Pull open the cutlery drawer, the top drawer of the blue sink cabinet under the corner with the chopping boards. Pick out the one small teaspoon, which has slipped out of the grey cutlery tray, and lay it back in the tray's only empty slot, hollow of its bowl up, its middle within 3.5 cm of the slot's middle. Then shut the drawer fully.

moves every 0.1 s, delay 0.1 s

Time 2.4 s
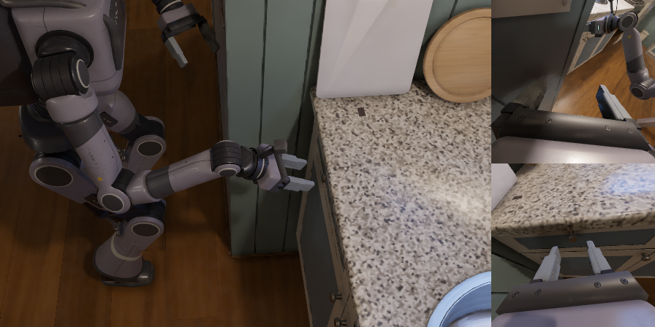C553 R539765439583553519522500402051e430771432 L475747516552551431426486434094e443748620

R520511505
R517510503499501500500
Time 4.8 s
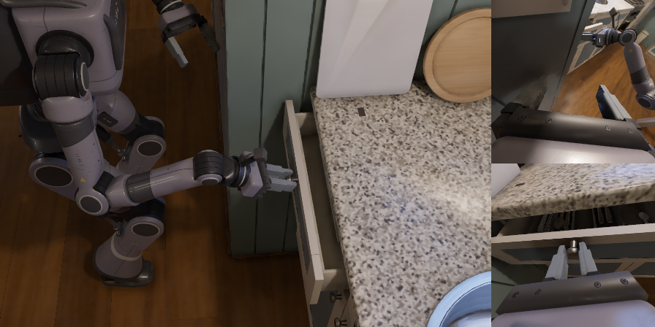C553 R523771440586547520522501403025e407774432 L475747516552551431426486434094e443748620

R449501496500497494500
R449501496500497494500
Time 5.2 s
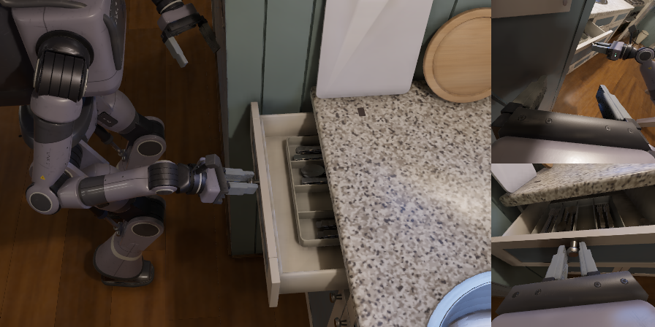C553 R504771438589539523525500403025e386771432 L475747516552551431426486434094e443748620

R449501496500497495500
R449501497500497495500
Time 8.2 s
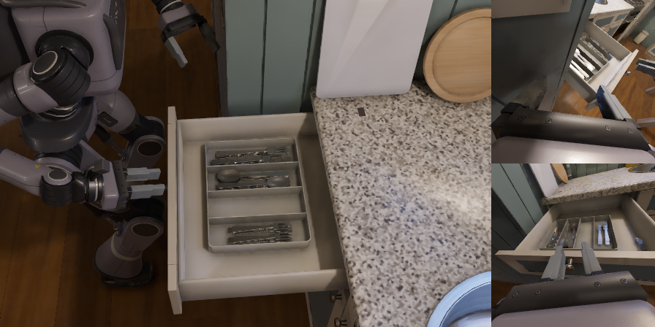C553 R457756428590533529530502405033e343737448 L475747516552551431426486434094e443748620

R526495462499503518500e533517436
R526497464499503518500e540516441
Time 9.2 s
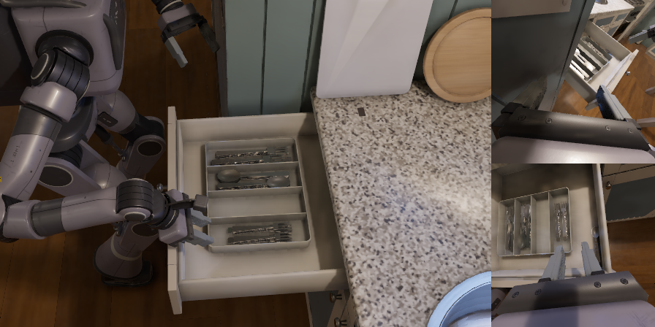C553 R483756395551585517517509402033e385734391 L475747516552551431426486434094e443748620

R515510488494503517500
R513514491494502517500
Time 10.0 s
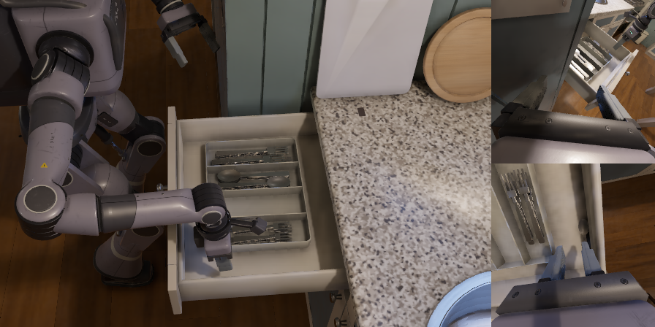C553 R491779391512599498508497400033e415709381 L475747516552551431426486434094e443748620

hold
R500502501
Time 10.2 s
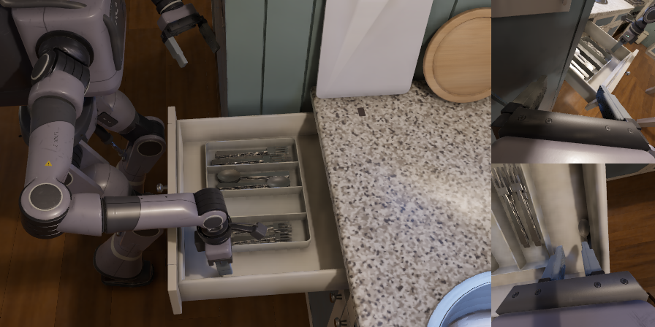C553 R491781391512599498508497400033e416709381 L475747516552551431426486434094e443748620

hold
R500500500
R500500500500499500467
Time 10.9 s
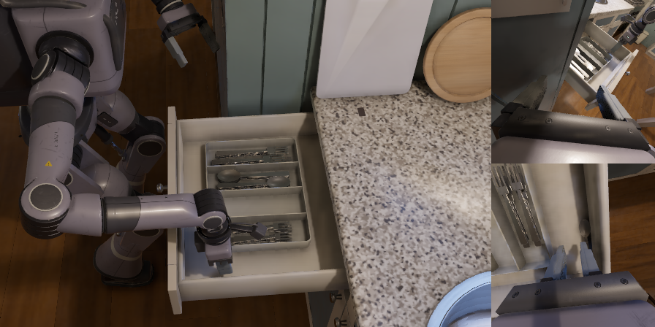C553 R491781391512599498509497400000e415709381 L475747516552551431426486434094e443748620

hold
R499501498
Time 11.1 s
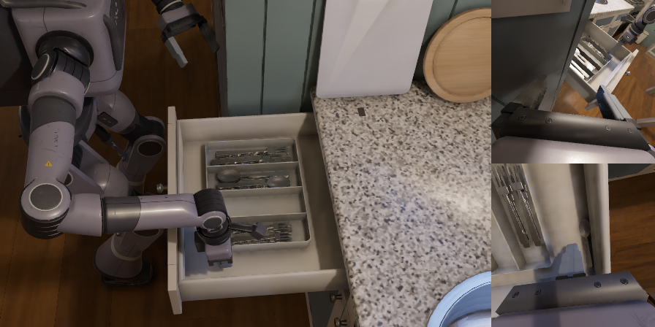C553 R491781391512599498509497400000e415709381 L475747516552551431426486434094e443748620

R497503495
R496507491
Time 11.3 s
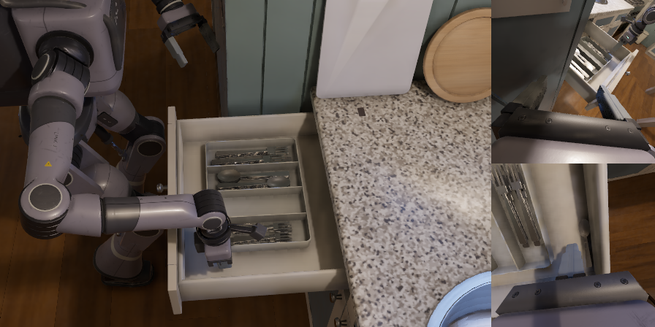C553 R491782390512599498509497400000e415709381 L475747516552551431426486434094e443748620

R495511488501500500500
R495514487
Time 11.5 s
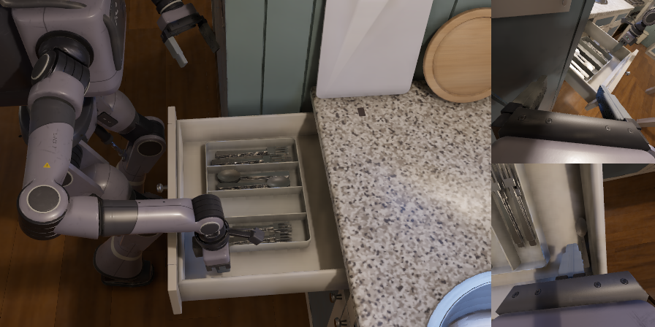C553 R490784387512599499509497400000e414710381 L475747516552551431426486434094e443748620

R497513492
R498509496
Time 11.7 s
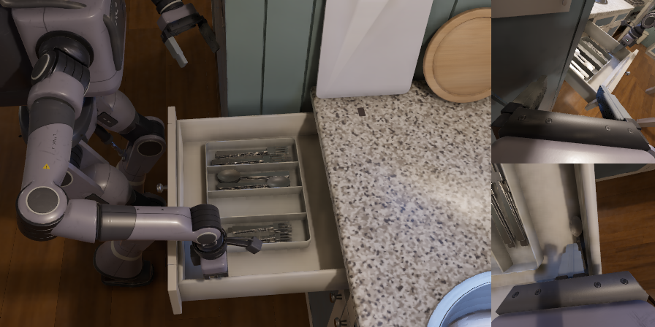C553 R489787385512599499509498400000e414710381 L475747516552551431426486434094e443748620

hold
R500501499
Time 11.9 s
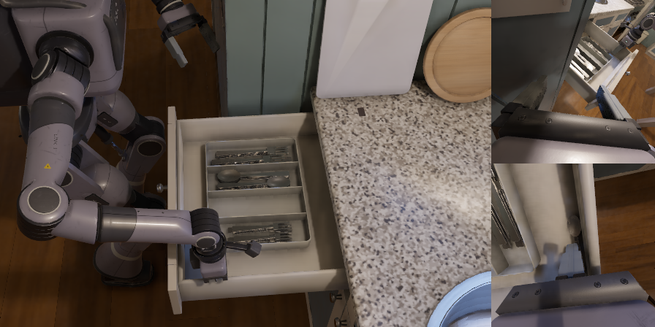C553 R489788385512599499509498400000e414710381 L475747516552551431426486434094e443748620

hold
hold
R500501500
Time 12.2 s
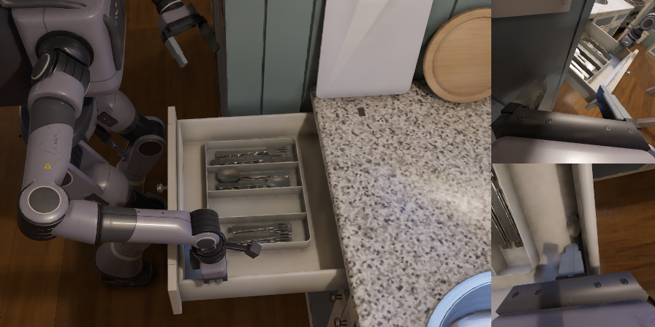C553 R489788385512599499509498400000e414710381 L475747516552551431426486434094e443748620

R500503500500501500500
R500504499
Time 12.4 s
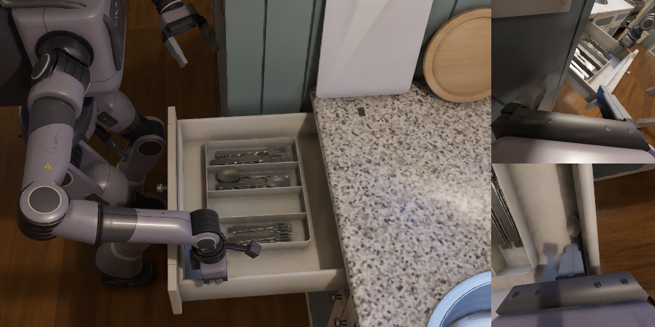C553 R489789385512599499509498400000e414710381 L475747516552551431426486434094e443748620

R500504499
R500504500
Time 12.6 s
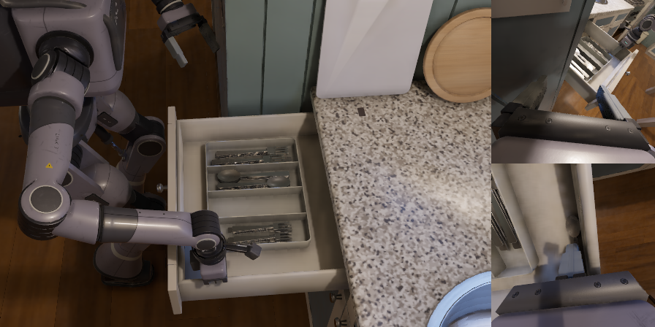C553 R489790385512599499508498400000e415710381 L475747516552551431426486434094e443748620

R500504500
R500504500
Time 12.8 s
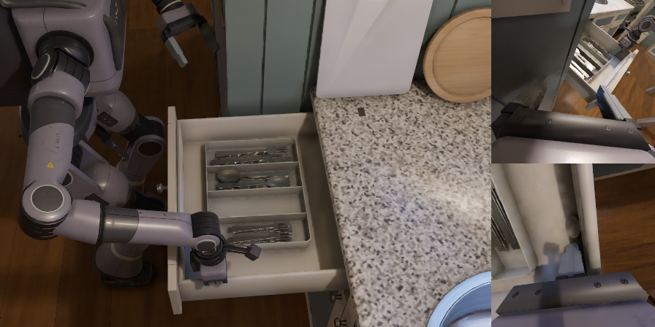C553 R489790385512599499508498400000e415709381 L475747516552551431426486434094e443748620

R501503500
R501503500
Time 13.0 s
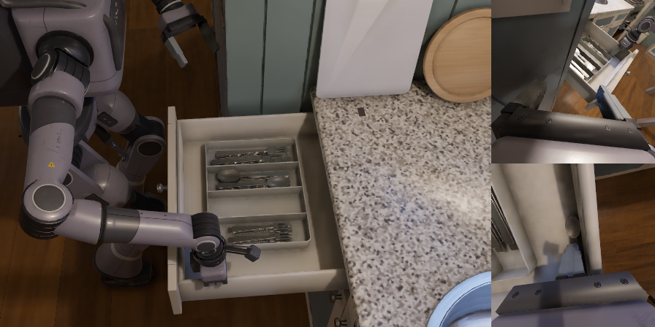C553 R489791385512599499508498400000e416709381 L475747516552551431426486434094e443748620

R500504500
R500500500
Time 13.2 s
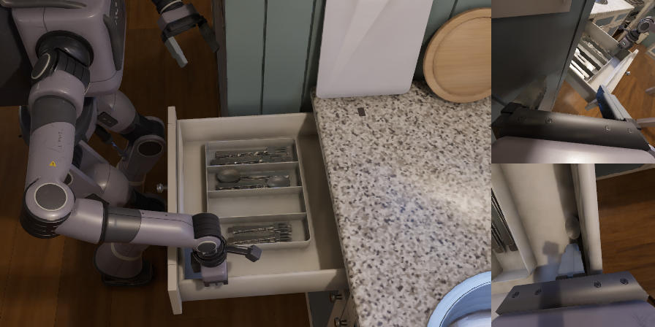C553 R489791385512599499508498400000e416708381 L475747516552551431426486434094e443748620

R499501499
hold
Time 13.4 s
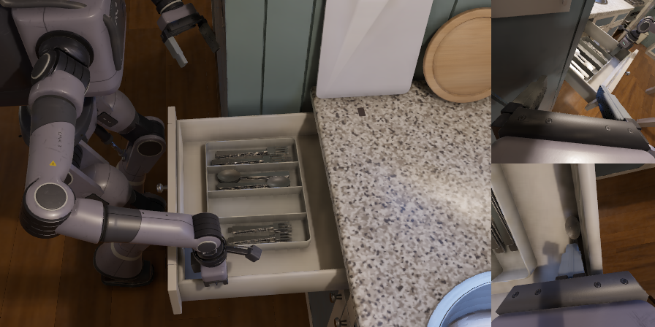C553 R489791385512599499508498400000e416709381 L475747516552551431426486434094e443748620

hold
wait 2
R503502508
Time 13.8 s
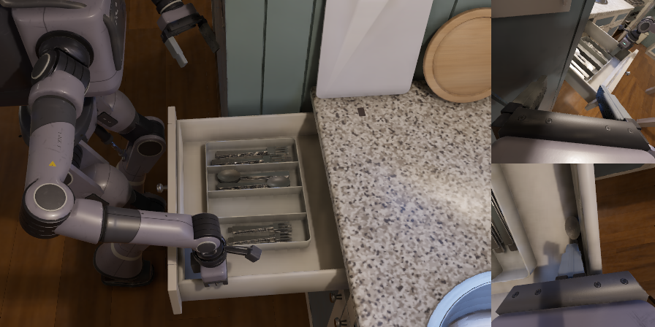C553 R489791385512599499508498400000e416709381 L475747516552551431426486434094e443748620

R507502516
R511502523
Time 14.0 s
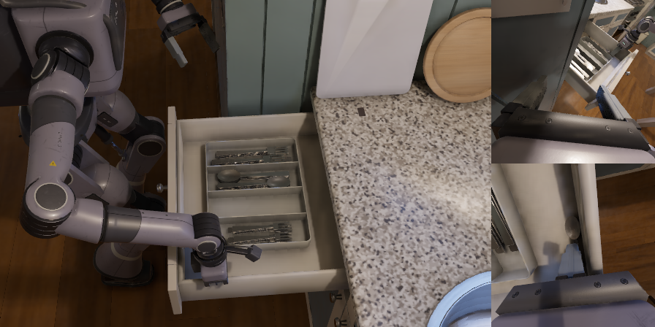C553 R490791387512599499508498400000e419706381 L475747516552551431426486434094e443748620

R512502525e528477506
R509502520500500500500
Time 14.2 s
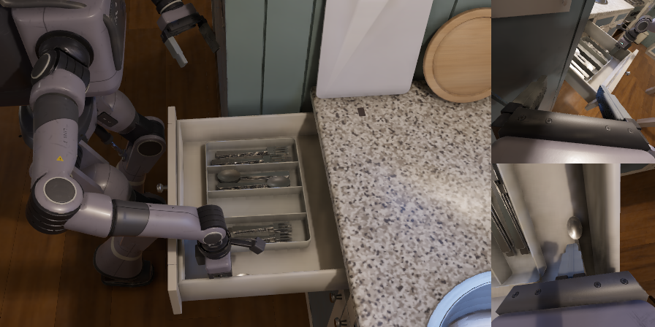C553 R492791392512599498508497400000e425701382 L475747516552551431426486434094e443748620

R506501512500500499500
R503496505500502497500
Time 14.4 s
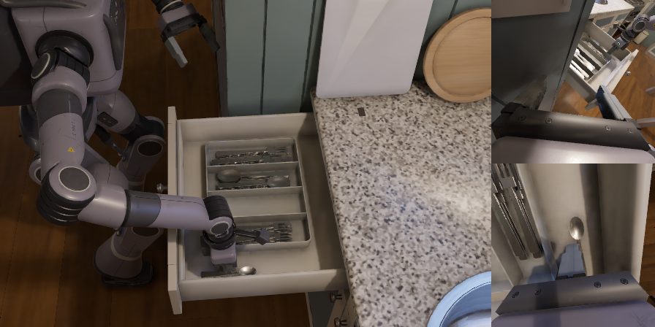C553 R494791395512599498508497400000e428699383 L475747516552551431426486434094e443748620

R502491500500505493500
R502490497500508489500
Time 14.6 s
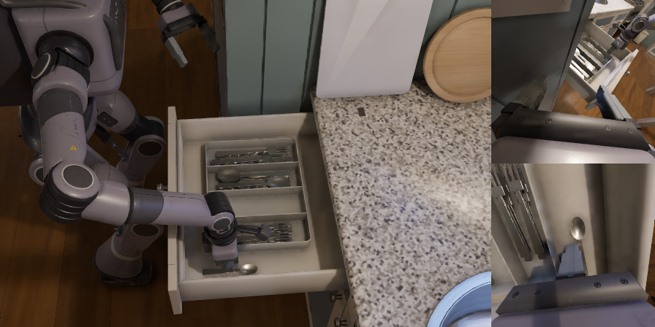C553 R494791396514599498507497400000e427700382 L475747516552551431426486434094e443748620

R502492496500510486500
R502495495500510485500
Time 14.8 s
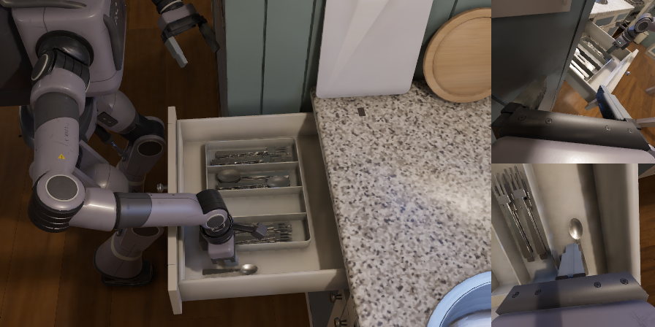C553 R495788395524597496499497400000e414711381 L475747516552551431426486434094e443748620

R501497494500511485500
R500499494500511485500
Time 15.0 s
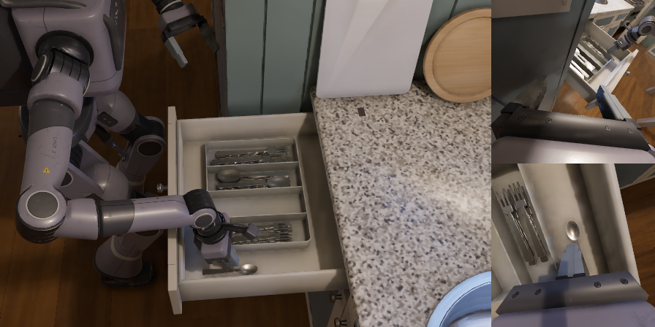C553 R495787394535594494490498400000e406719382 L475747516552551431426486434094e443748620

R501499494500510486500
R501499496500506491500
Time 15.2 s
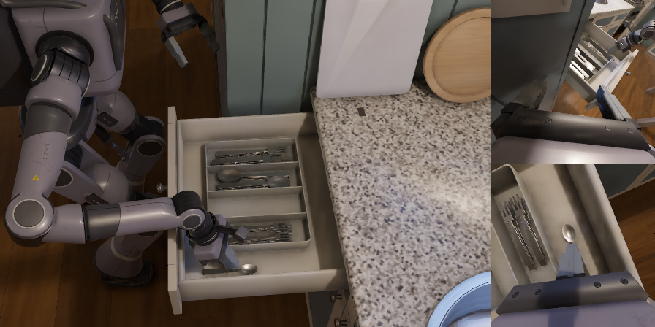C553 R495787393545589491482499402000e400725384 L475747516552551431426486434094e443748620

hold
hold
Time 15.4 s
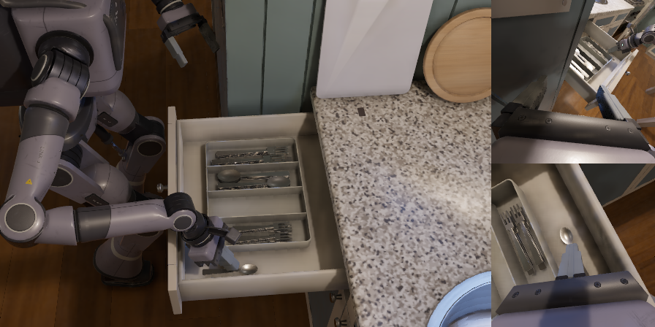C553 R496787392549586489478500402000e399726384 L475747516552551431426486434094e443748620

R500500500500500501532
hold
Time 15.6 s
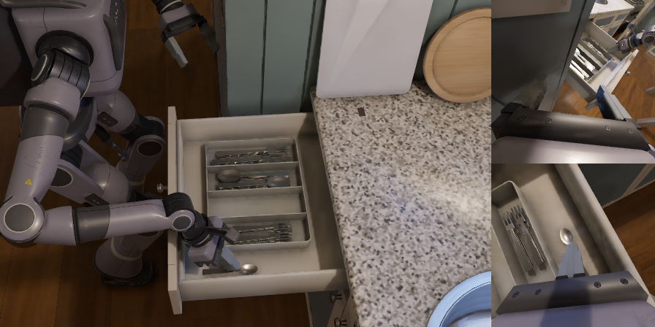C553 R496787392549587489478500402000e399726384 L475747516552551431426486434094e443748620

hold
hold
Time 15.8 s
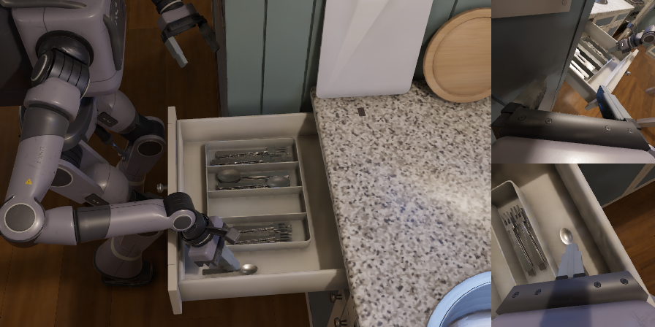C553 R496786392549587489478500402000e399726384 L475747516552551431426486434094e443748620

hold
hold
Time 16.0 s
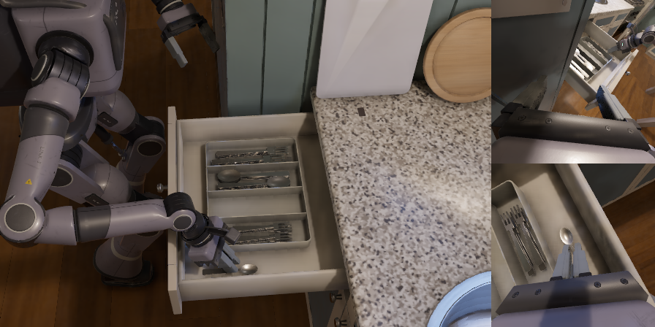C553 R496787392548587489478500402032e399726384 L475747516552551431426486434094e443748620

R500501500
R500503500
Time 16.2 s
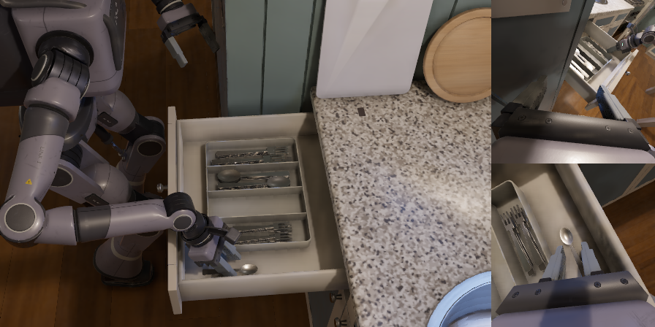C553 R496787392548587489478500402032e399726384 L475747516552551431426486434094e443748620

R500504499
R500504499
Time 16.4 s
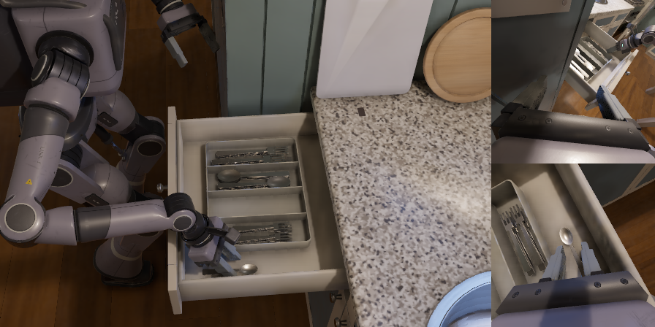C553 R496787392548587490478500402032e400726384 L475747516552551431426486434094e443748620

R500504499499501500500
R500505499
